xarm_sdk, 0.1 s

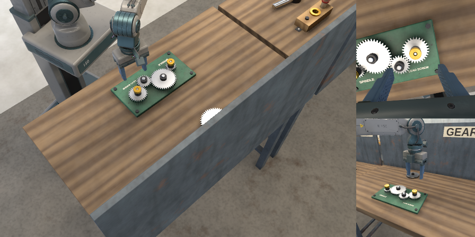R 471 -104 167, 0 1 -100, -43 -90 -1, 70. Camera 1015 -685 1132, -27 44 -85, 85 53 0
arm.set_servo_cartesian([470.8, -104.1, 166.7, -179.5, 0.1, -25.4])
arm.set_gripper_position(544)

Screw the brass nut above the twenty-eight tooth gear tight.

arm.set_servo_cartesian([470.4, -103.6, 170.5, -179.5, 0.1, -25.4])
